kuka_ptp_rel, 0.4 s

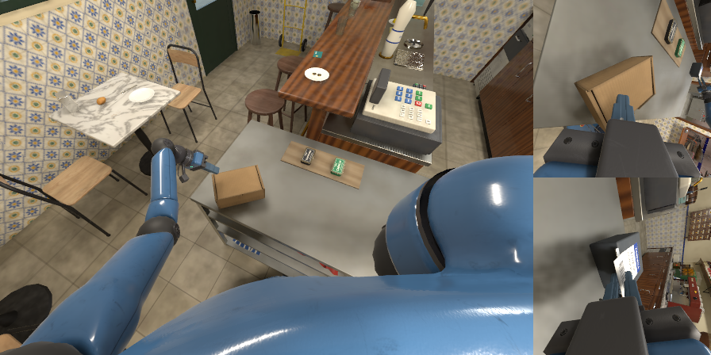R joints 94 35 42 61 -49 -170, 184 -887 88, 62 -60 -50, 36 -36 86, 12. L joints -3 38 58 42 -98 -21, 630 44 148, -9 -66 -75, -44 -65 62, 0. Torso joints 801. Base. Head -17 57. Camera 96 -20 834, 53 -16 -83, -30 -95 0

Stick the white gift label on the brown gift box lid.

R: PTP_REL {A1 0.08, A2 -0.12, A3 0.31, A4 -0.09, A5 -0.17, A6 0.17}
R: GRIP(1.2)
L: PTP_REL {A1 -0.03, A2 -0.18, A3 0.43, A4 0.00, A5 -0.14, A6 0.16}
L: GRIP(0.4)
SET_base({forward 0.2, left -0.1, turn_left 0.08})
